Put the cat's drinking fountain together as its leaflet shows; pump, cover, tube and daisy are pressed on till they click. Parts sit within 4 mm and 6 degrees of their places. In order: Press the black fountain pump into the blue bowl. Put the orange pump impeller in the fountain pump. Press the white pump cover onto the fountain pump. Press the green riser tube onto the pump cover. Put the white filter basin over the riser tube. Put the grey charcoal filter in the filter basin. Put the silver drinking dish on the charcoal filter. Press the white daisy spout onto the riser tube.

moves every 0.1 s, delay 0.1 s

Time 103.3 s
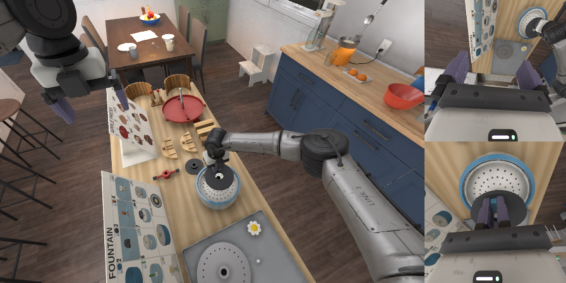C551 R502672351500600500592500539011e570595314 L439565319500600500592500540094e408532244

hold
hold
R500499501
hold
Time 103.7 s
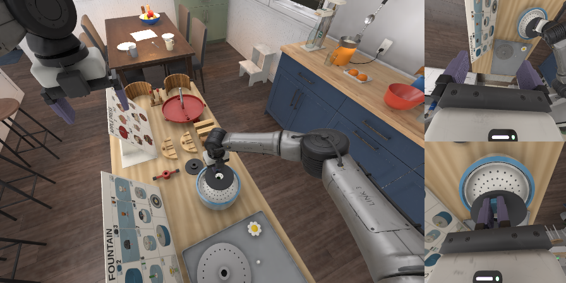C551 R502672350500600500592500539011e569595315 L440565319500600500592500540094e407532245

hold
R499505499
R497511499
R498517499
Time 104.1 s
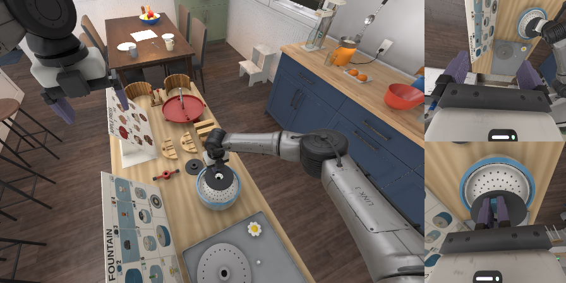C551 R502673350500600500592500539011e569596315 L440565319500600500592500540094e407532245

R499520500
R500521500
R500521500
R500521500
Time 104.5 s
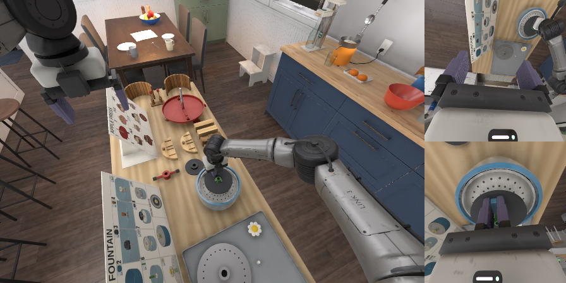C551 R501682350500600500592500539011e566600314 L439565319500600500592500540094e407532245

R500521499
R500517499
R500511500
R500505500
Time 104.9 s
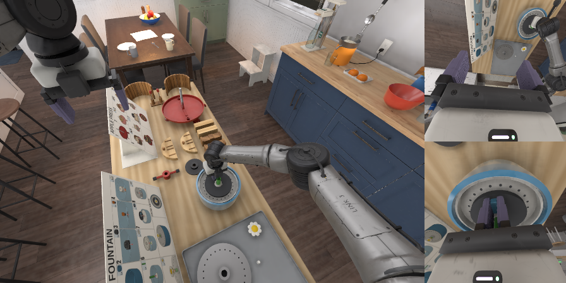C551 R501690350500600500592500539011e563606312 L440565319500600500592500540094e407532245

hold
hold
R500500500500500500516
hold
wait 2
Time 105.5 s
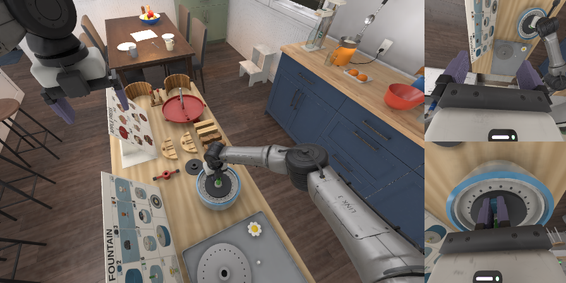C551 R501691350500600500592500539011e563606312 L440565319500600500592500540094e407532245

hold
hold
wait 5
R500500499
hold
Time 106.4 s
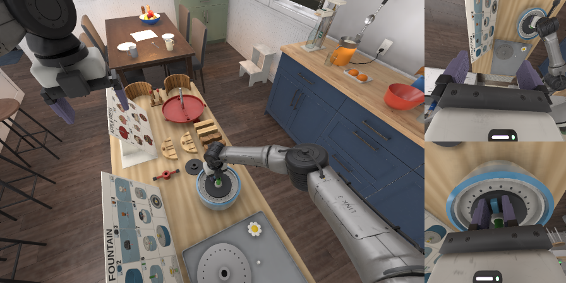C551 R501691350500600500592500539027e563606312 L440565319500600500592500540094e407532245

hold
hold
R500492500
R500484500
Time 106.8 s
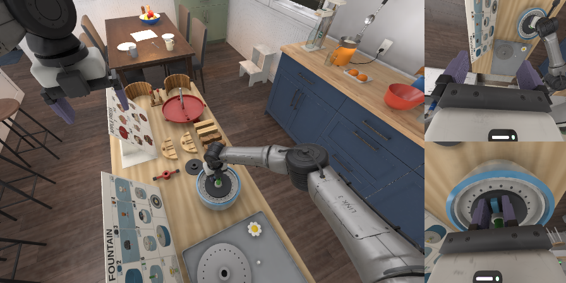C551 R501691349500600500592500539027e563606312 L440565319500600500592500540094e407532245

R500476501
R501471499
R501468494
R501471485500500500531
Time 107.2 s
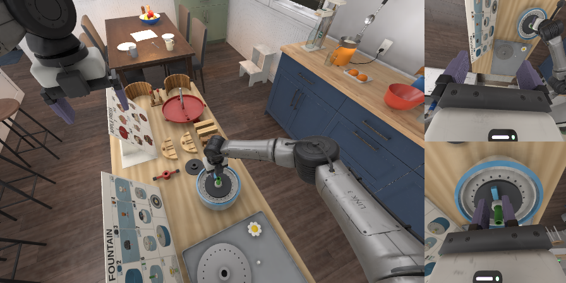C551 R501679349500600500592500539027e567601314 L440565319500600500592500540094e407532245

R502482469
R504495455
R505504448
R505509448
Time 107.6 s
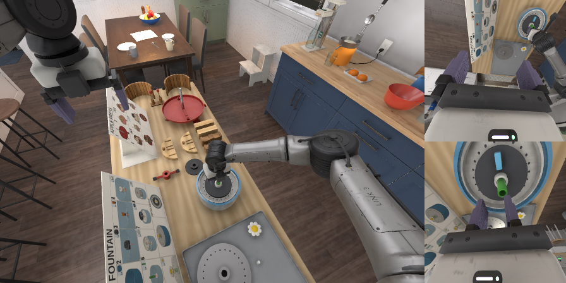C551 R503673334500600501592500540038e575595315 L440565319500600500592500540094e407532245

R504512449
R504514449
R504515449e502510497
R504516450
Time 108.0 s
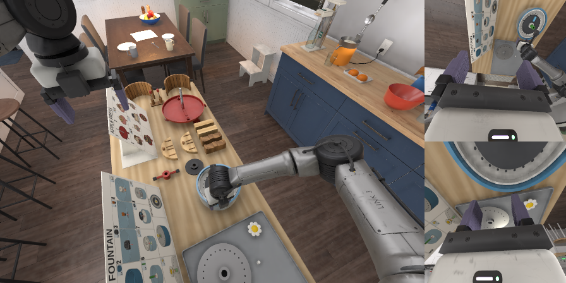C551 R505678311500600500592500539058e580599313 L440565319500600500592500540094e407532245

R504516451
R504518451
R504519451
R504520452
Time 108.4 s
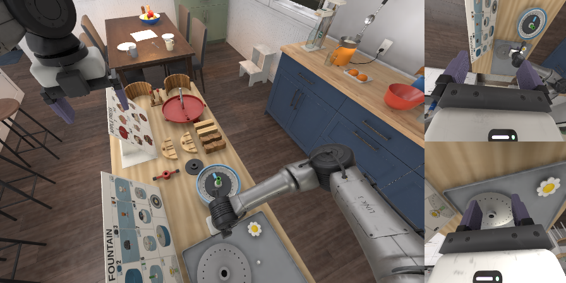C551 R507686289500600500592500539058e579605311 L440565319500600500592500540094e407532245

R504521453
R504522453
R503521458
R503519466
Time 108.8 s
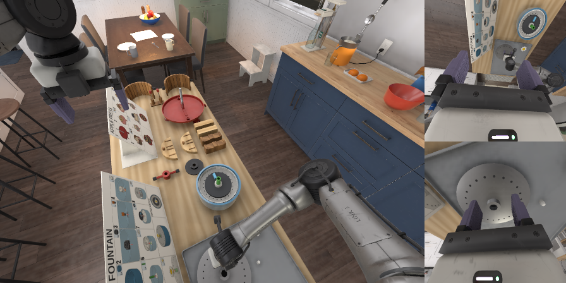C551 R509695269500600500592500539058e576617307 L440565319500600500592500540094e407532245

R502515478
R501511487
R501507494
R501504497
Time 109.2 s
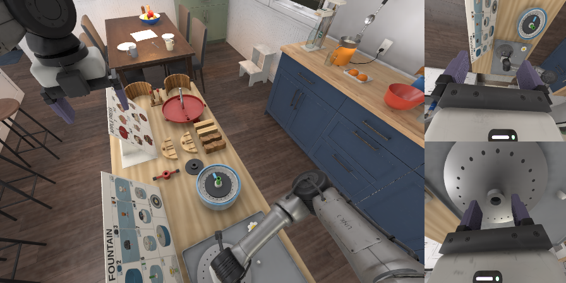C551 R510701260500600500592500539058e573625302 L440565319500600500592500540094e407532245

R500502500
hold
hold
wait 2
R501505500
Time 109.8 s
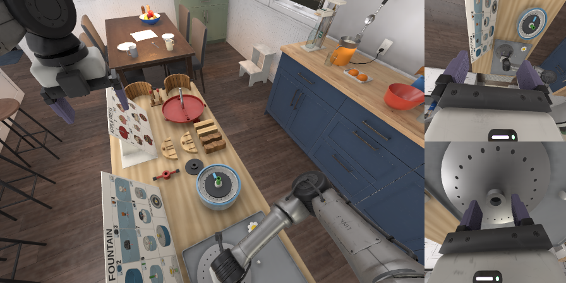C551 R510702259500600500592500539058e573626302 L440565319500600500592500540094e407532245

R501511499
R501514499
R500513499
R500507500
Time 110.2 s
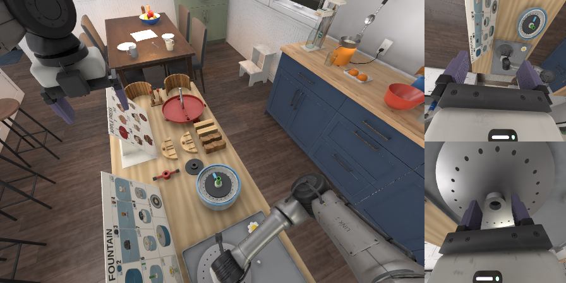C551 R510706259500600500592500540058e573627301 L439565319500600500592500540094e407532245

R500502500
hold
R500500500500500500470
hold
hold
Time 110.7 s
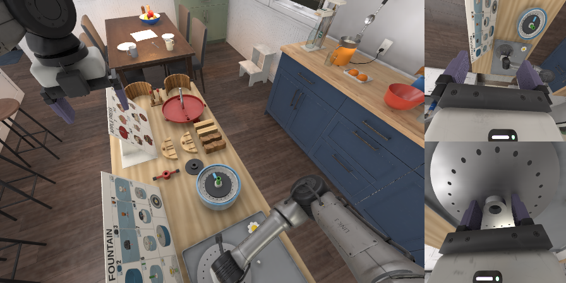C551 R510708259500600500592500540058e573628300 L440565319500600500592500540094e407532245

hold
hold
hold
hold
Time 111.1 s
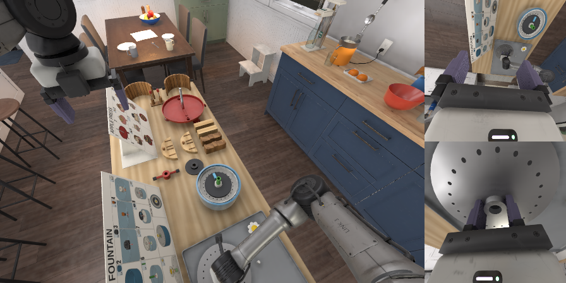C551 R510708259500600500592500540040e573628300 L440565319500600500592500540094e407532245

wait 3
R500491500
R500481501
R499468509
R499459517
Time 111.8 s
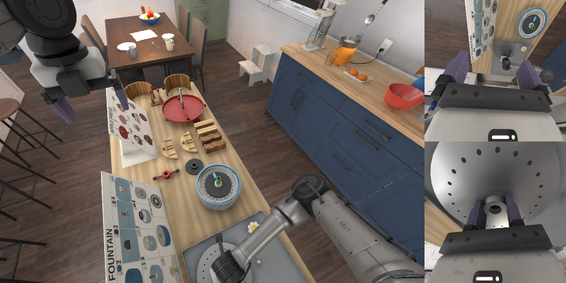C551 R510704259500600500592500539039e573626301 L440565319500600500592500540094e407532245

R499459529
R498465539
R498470544
R497473547e510467512
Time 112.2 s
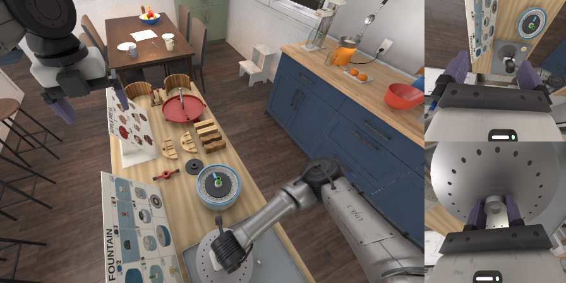C551 R510687271500600500592500540039e577614308 L440565319500600500592500540094e407532245

R497477549e509469510
R497479550
R498481550
R497483551
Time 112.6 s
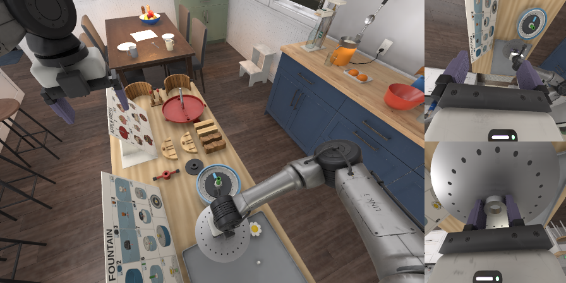C551 R508677292500600500592500540039e582601312 L440565319500600500592500540094e407532245

R497485552
R497487552
R498490553
R497493553
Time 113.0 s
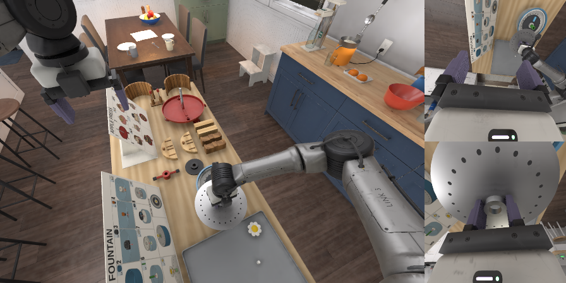C551 R507670315500600500592500540039e583594314 L440565319500600500592500540094e407532245

R497497549
R498502541
R499506527
R499508515
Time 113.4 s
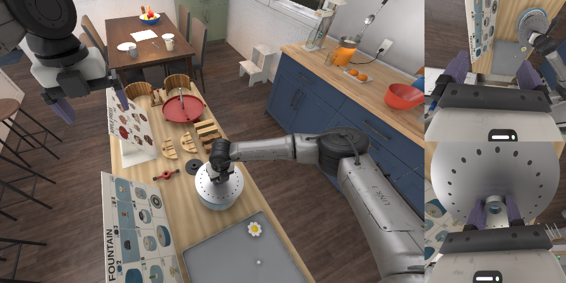C551 R505669337500600499592500540039e578593315 L440565319500600500592500540094e407532245

R500507507
R500504502
hold
hold
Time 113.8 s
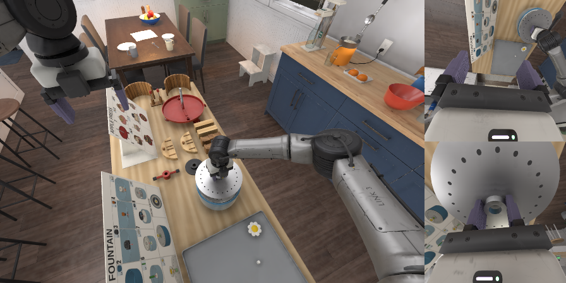C551 R505672341500600500592500539039e576595315 L440565319500600500592500540094e407532245

hold
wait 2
R500505501
R500512501
R499517500
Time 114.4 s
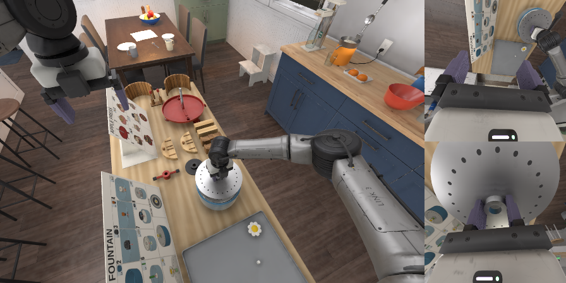C551 R505673341500600500592500539039e576595315 L440565319500600500592500540094e407532245

R500519500
R500520500
R500520500
R499515500
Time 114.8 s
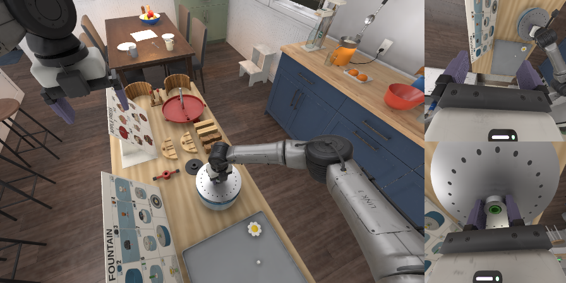C551 R505682341500600500592500539039e574600314 L440565319500600500592500540094e407532245

R500510500
hold
R500500501
hold
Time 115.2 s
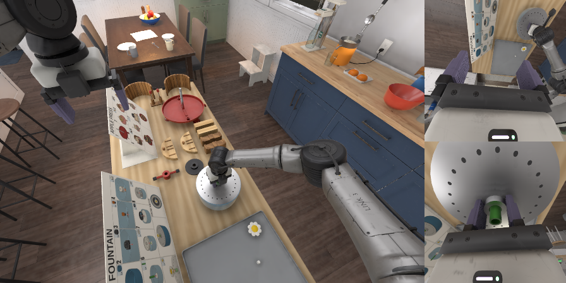C551 R505687341500600500592500540039e572603313 L440565319500600500592500540094e407532245

R500500500
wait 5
R500501500500500500516
hold
hold
hold
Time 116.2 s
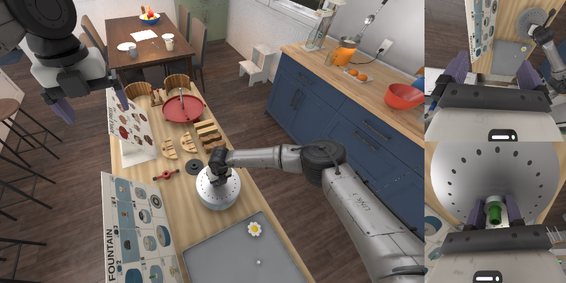C551 R505687341500600500592500540045e572603313 L440565319500600500592500540094e407532245

hold
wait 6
R500499500
hold
hold
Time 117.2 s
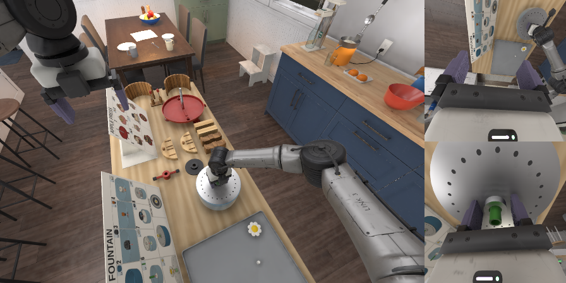C551 R505687341500600500592500540055e572603313 L440565319500600500592500540094e407532245

hold
R500492500
R500482500
R502473499
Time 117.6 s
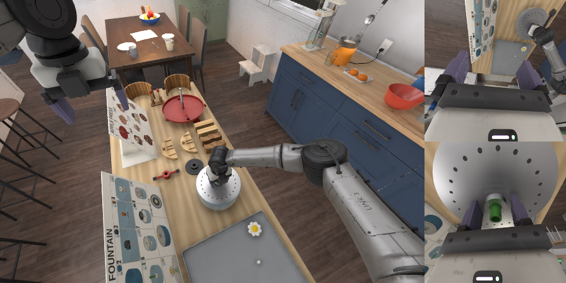C551 R505685341500600500592500540055e573602313 L440565319500600500592500540094e407532245

R506471494500500500517e514480504
R517483480
R529498466
R535511459
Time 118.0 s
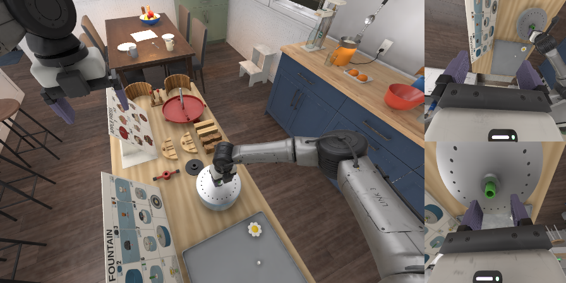C551 R510675335500600501592500540055e580595314 L439565319500600500592500540094e407532245

R535517460
R534521461
R533523461
R532525462
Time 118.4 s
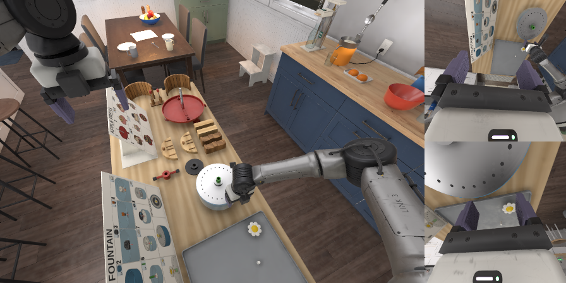C551 R526683317500600501592500540072e596597310 L440565319500600500592500540094e407532245

R531527463
R528528467
R524527471
R517521480e508507493
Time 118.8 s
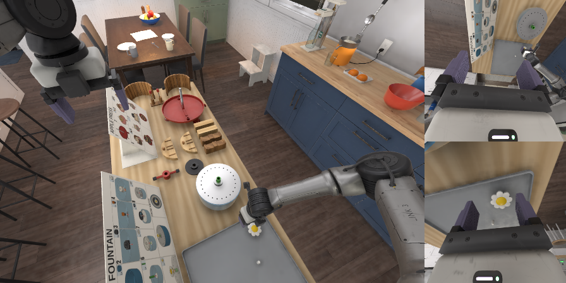C551 R539695302500600500592500539072e606603303 L440565319500600500592500540094e407532245

R510514489
R504508496
R502505498
R500503500
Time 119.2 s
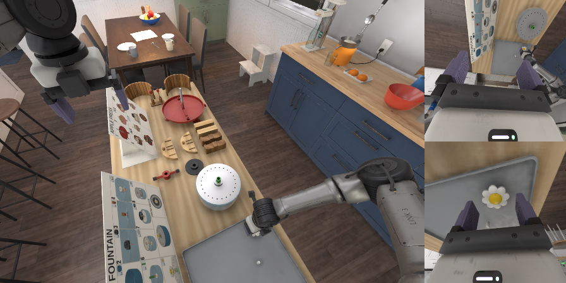C551 R543701297500600500592500540072e609605301 L440565319500600500592500540094e407532245

hold
hold
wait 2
R500506499
R500514499
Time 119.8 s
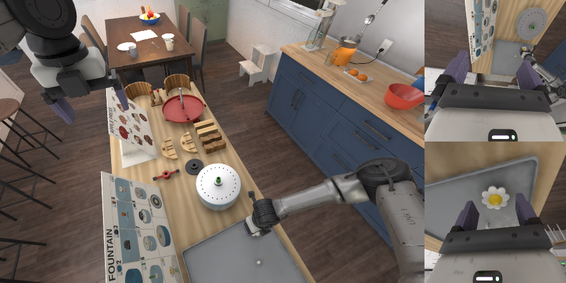C551 R543701298500600500592500540072e608606301 L440565319500600500592500540094e407532245

R500517499
R500516499
R501509500
R500503500
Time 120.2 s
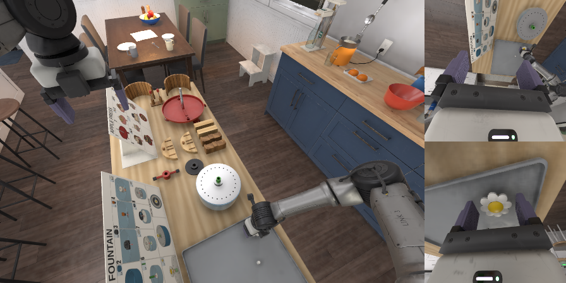C551 R543708297500600500592500540072e606609301 L440565319500600500592500540094e407532245

hold
R500500500500500500470
hold
hold
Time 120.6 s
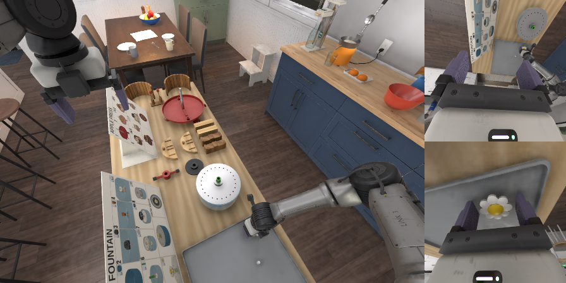C551 R543708297500600500592500540072e606610301 L440565319500600500592500540094e407532245

hold
hold
hold
hold
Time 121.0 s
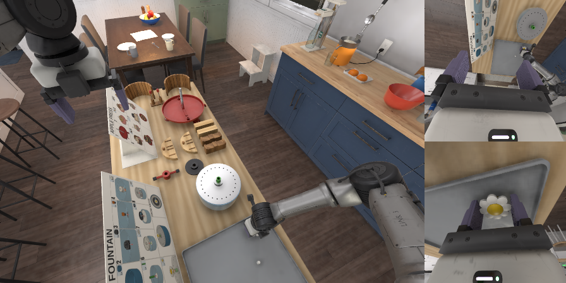C551 R543708297500600500592500540054e606610301 L440565319500600500592500540094e407532245

hold
R500492500
R498482502
R493471509
R487463516
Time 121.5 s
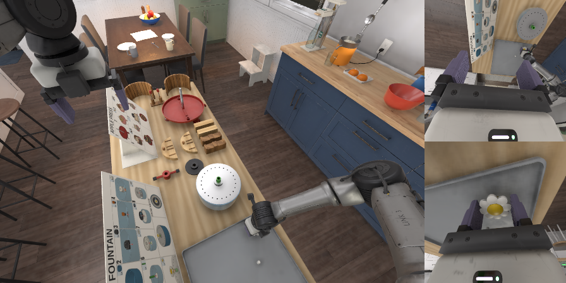C551 R543704297500600500592500540054e607608301 L440565319500600500592500540094e407532245

R480461524
R475465529
R472468532
R471470533
